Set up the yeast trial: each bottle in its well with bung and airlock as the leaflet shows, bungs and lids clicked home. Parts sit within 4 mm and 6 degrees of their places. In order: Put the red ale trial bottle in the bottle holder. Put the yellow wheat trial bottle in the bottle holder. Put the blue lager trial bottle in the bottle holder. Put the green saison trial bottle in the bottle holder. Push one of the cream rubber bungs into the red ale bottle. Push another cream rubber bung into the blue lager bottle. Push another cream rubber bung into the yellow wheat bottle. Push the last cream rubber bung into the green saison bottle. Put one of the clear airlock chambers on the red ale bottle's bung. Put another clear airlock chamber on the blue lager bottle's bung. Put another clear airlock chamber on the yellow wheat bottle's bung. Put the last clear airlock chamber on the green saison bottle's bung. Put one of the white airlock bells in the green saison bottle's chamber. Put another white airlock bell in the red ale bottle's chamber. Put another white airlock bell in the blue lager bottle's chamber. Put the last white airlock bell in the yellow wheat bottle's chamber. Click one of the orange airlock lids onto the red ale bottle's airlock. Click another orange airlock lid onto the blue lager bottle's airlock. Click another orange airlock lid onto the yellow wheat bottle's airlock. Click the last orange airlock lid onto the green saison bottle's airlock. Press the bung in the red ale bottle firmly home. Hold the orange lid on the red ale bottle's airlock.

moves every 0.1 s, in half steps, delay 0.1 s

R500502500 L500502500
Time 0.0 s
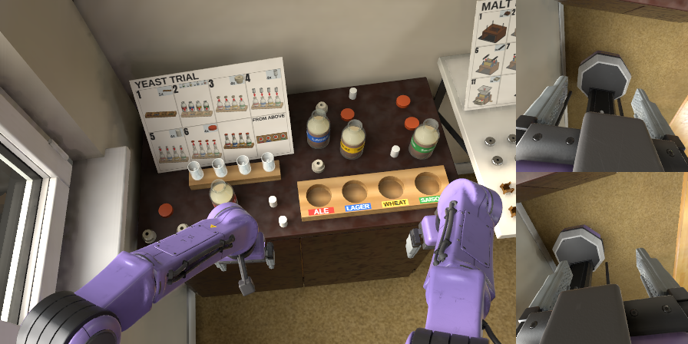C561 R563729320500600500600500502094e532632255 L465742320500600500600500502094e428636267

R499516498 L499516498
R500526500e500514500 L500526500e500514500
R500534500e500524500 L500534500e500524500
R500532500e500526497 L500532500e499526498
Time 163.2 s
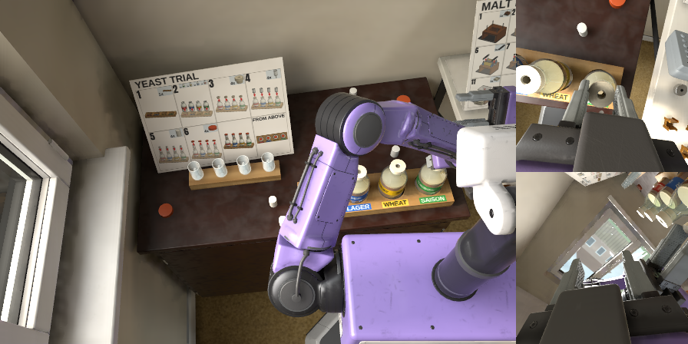C561 R589731404400500500500582443057e671683342 L583761387497592539600500508037e518662354

L500522500
L500516500
L500508500
L500504500
L500502500
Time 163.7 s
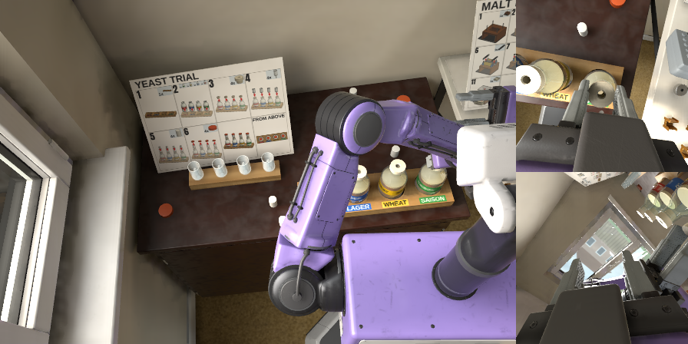C561 R589731405400500500500582442057e671683342 L583761388497592538600500508037e518661354

hold
hold
hold
L500506497
hold
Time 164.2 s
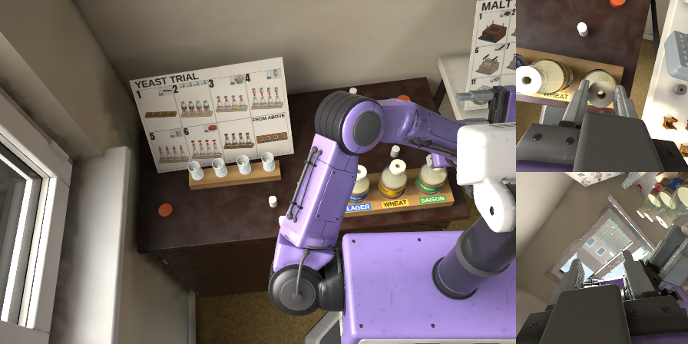C561 R589731404400500500500582442057e671683342 L583760388497593538600500508037e518661354

hold
L499510498
L499514498500500500518
L499514498
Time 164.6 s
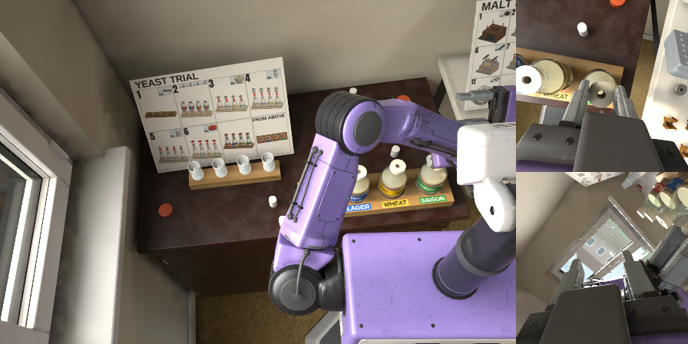C561 R589731404400500500500582443057e671683342 L583761387497593538600500508039e518661354

hold
hold
L500512500
hold
hold
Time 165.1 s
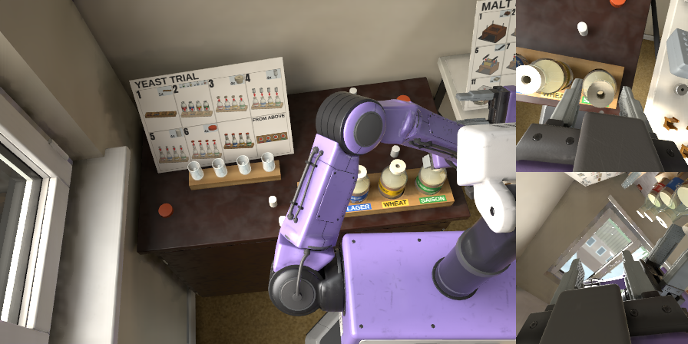C561 R589731404400500500500582443057e671683342 L583761387497592538600501508055e518661354

hold
L499498498
L497482500
L483458501498496501500e468478496
L463446502497494500500
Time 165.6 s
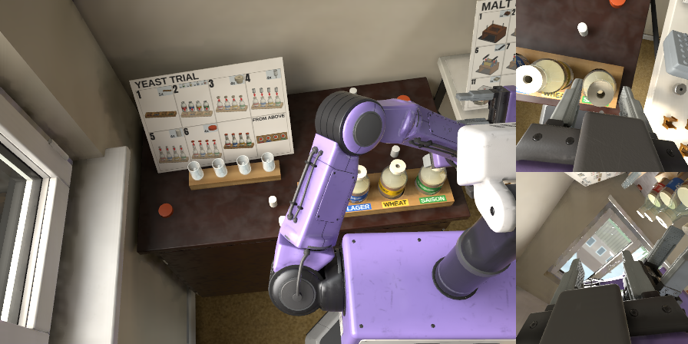C561 R589731404400500500500582443057e671683342 L583759387497593538600500508055e517660353

L426460505494492500500
L397486508493492498500e408470499
L377508509492490499500e399482501
L373518510492488499500e398488500
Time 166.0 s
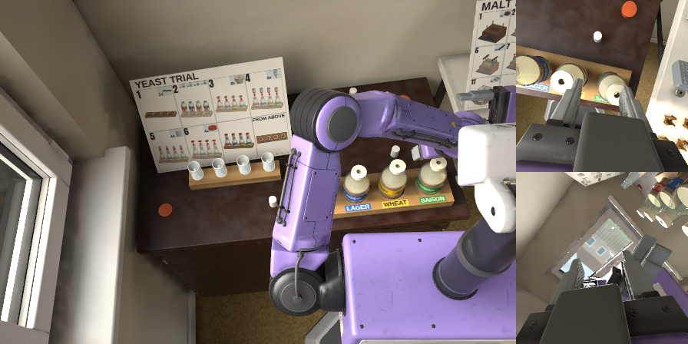C561 R589731404400500500500582443057e671683342 L569750388496594535599500512055e500653353

L370520510492488499500e398494494
L371520509492488499500e396498491
L371520509492488499500e395504484
L371522509490488501500e397510480
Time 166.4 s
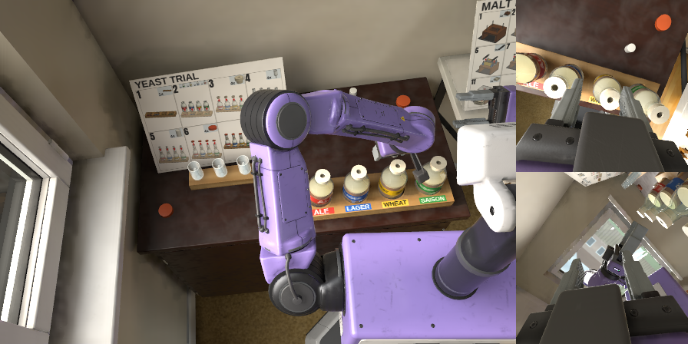C561 R589731404400500500500582443057e671683342 L548751390495595530598499519055e485653352

L371522509490488501500e397516474
L373520510490486501500e398520468
L371520509492486499500e398524463
L371520509490486498500e400528456
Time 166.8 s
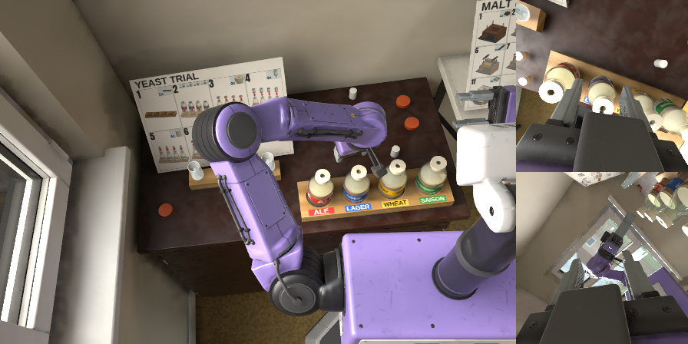C561 R589731404400500500500582442057e671683342 L522753392493597523596500527055e461656345

L373520507490488498500e406534451
L373520507490486498500e414538447
L374520509492486499500e420542445
L373520510492486499500e427544444
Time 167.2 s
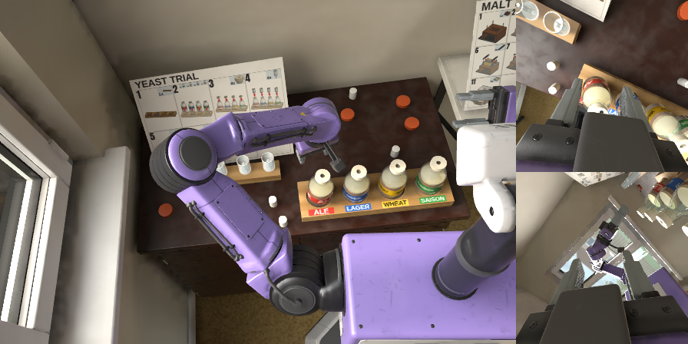C561 R589731404400500500500582443057e671683342 L499755394494598517594499535055e443663335

L373520510490488498500e434548446
L373520510490488498500e442548447
L373520510490488498500e450550450
L371520509492486499500e459548454
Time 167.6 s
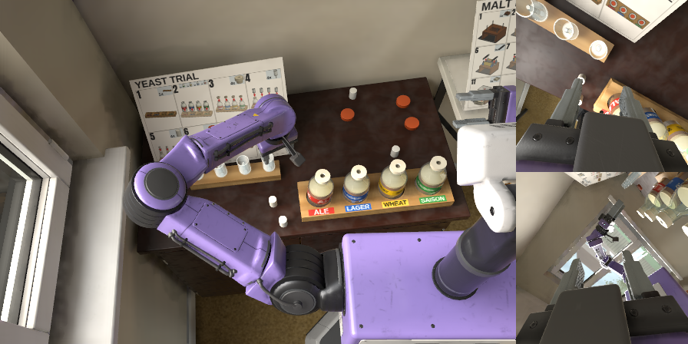C561 R589731404400500500500582443057e671683342 L476756396496599511591499542055e432673325

L371520509493486498500e465546459
L374520509493488498500e473542468
L374520509493488498500e479540476
L373520510493490498500e484536484
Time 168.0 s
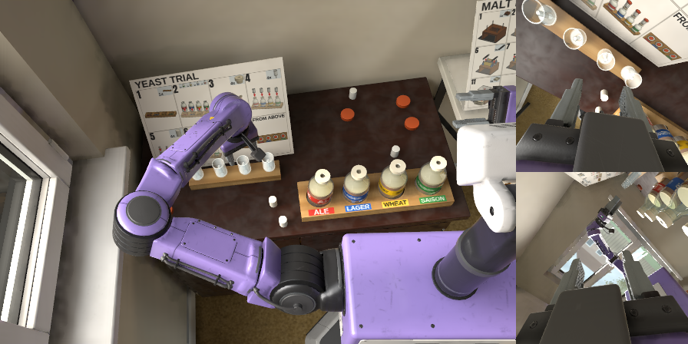C561 R589731404400500500500582443057e671683342 L453758398498600506587499549055e426681318

L373520510493490498500e489528493
L376522510493490498500e495518504
L391536508494490500500e500512513
L416550505496492501500e503510519
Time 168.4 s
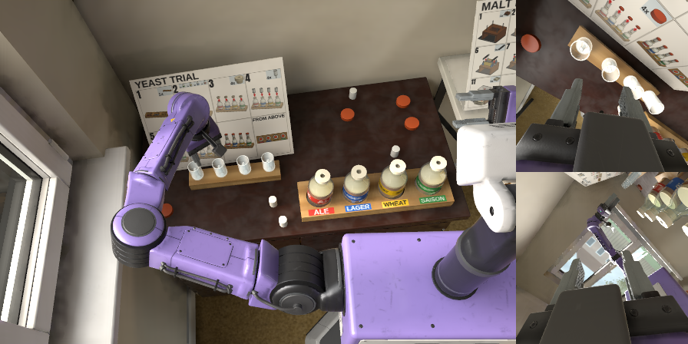C561 R589731404400500500500582443057e671683342 L433760399500600502584499554055e425685317

L450556503e503510519
L478548502e502508514
L496534501500500500500
hold
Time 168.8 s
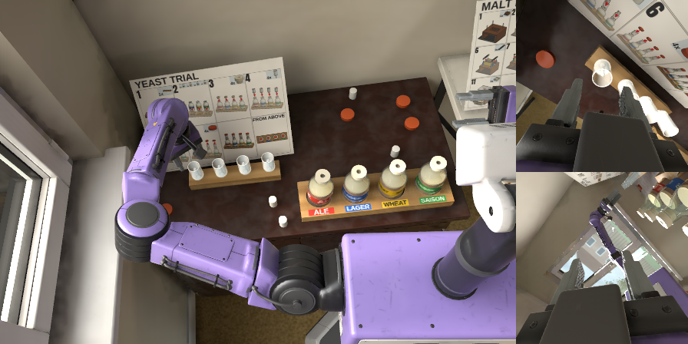C561 R589731404400500500500582442057e671683342 L422767400500600500582500557055e425687320

hold
hold
L498522501
L498538501
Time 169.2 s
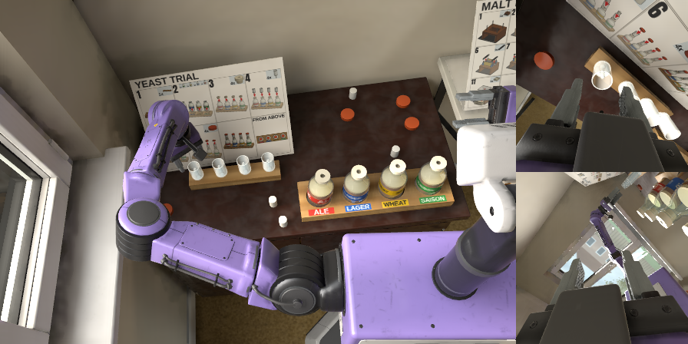C561 R589731404400500500500582443057e671683342 L421769400500600500582500557055e425687321

L498560501
L498572501
L498568501
L498550501
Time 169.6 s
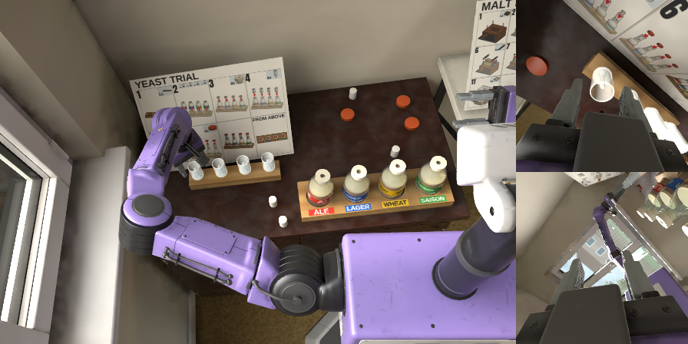C561 R589731404400500500500582443057e671683342 L421778400500600500582500557055e426688324

L500532500
L502518499
hold
hold
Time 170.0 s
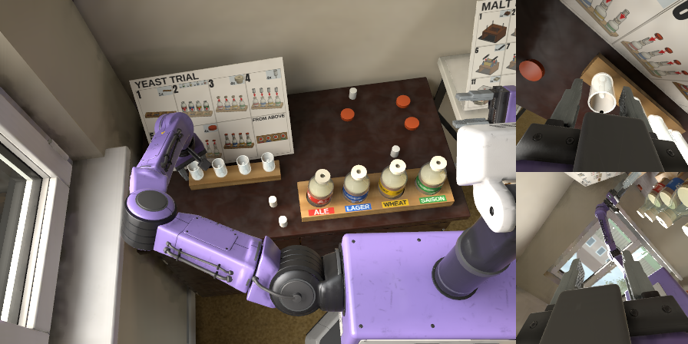C561 R589731404400500500500582443057e671683342 L421782400500600500582500557055e426689326

hold
L500510500500500500460
L500510500500500500460
L500510500500500500466
hold
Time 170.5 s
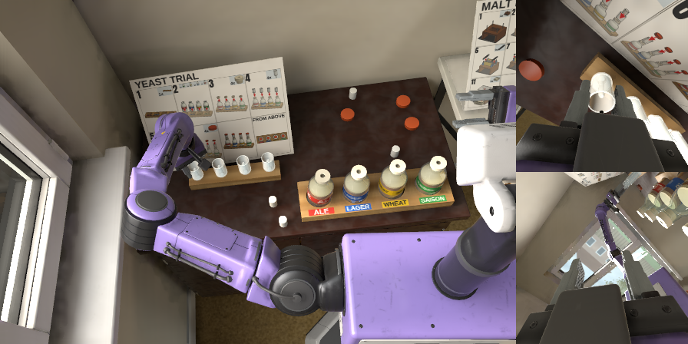C561 R589731404400500500500582443057e671683342 L421782401500600500582500557034e426689326

L500508500
L500500500
L500490500e497500490
L500476500e494500484
L500466500
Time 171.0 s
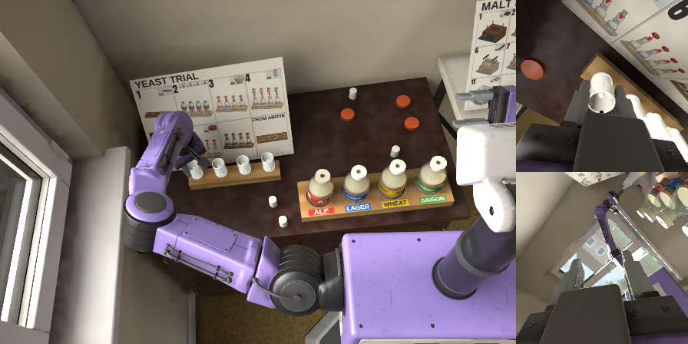C561 R589731404400500500500582442057e671683342 L421779401500600500582500557034e426689324

L500468500
L500478500
L502492499
hold
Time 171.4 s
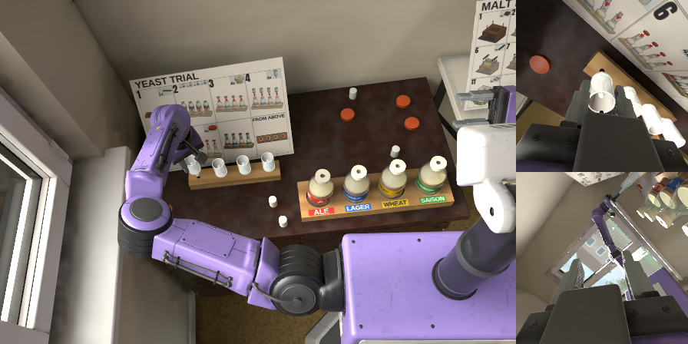C561 R589731404400500500500582443057e671683342 L421772401500600500582500557034e425688322

hold
hold
L500496500498506501500
L500478500498512501500
L504446499500522503500
